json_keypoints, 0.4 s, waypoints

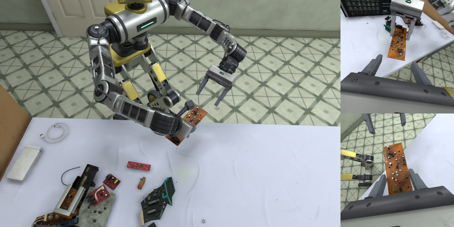R 571 -199 124, -8 64 -77, 99 13 0, 61. L 553 -56 151, 10 -83 -55, -99 -12 0, 79. Camera 857 -557 811, -43 41 -81, 68 73 1
{"right": {"points": [580.8, -275.1, 215.9, 530.7, -203.8, 124.1, 610.9, -193.5, 123.9]}, "left": {"points": [540.9, 43.3, 216.7, 503.6, -62.1, 150.8, 601.8, -50.2, 150.5]}}

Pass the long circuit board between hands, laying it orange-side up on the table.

{"right": {"points": [580.8, -275.1, 215.9, 535.5, -203.2, 124.0, 606.1, -194.2, 123.9]}, "left": {"points": [545.9, -0.1, 186.3, 508.6, -105.6, 120.4, 606.9, -93.6, 120.0]}}
